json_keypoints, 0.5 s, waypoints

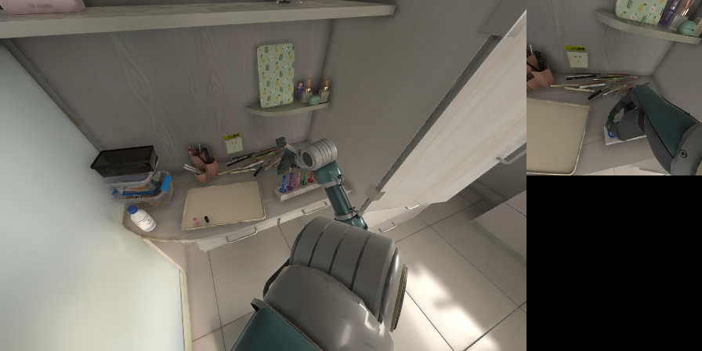R 332 -483 178, 35 22 -91, 52 -85 -1, 2, tips 15 34 124, 16 57 125, 6 45 63, -10 42 56, -22 42 51. Base. Head -53 47. Camera 98 -68 658, 41 -54 -74, -80 -60 0
{"arm": {"points": [290.0, -509.4, 287.2, 325.7, -473.1, 178.0, 337.3, -492.0, 177.7], "thumb": [15.1, 33.7, 123.8], "index": [16.0, 56.9, 125.0], "middle": [6.3, 44.9, 62.8], "ring": [-10.5, 42.0, 56.3], "little": [-22.1, 42.2, 51.0]}, "base": [0.0, 0.0, 0.000], "head": [-0.924, 0.825]}

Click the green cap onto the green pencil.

{"arm": {"points": [229.7, -605.7, 303.7, 267.6, -572.3, 194.4, 277.3, -589.9, 194.2], "thumb": [16.0, 43.9, 120.8], "index": [17.7, 47.5, 121.4], "middle": [6.3, 44.3, 63.3], "ring": [-10.7, 42.2, 56.2], "little": [-21.7, 42.2, 50.8]}}
